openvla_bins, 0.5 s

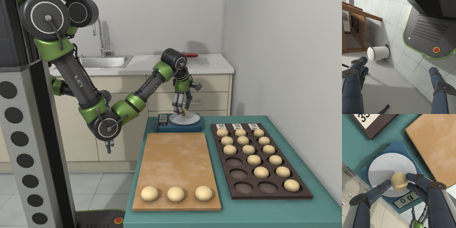R 53 -16 1164, 2 93 37, -54 32 -78, 29, tips 0 -24 144, 12 22 146, -12 23 146. L -296 160 1320, 21 93 -29, -22 33 92, 126, tips 0 75 145, 12 -74 147, -12 -74 147. Base. Camera 1351, -2 -93 -38

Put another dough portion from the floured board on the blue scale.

130 134 139 128 126 128 30 128 128 128 128 128 128 128 128 128 128 128 128 128 128 128 255 128 128 128 128 128 128 128 128 128 128 128 128
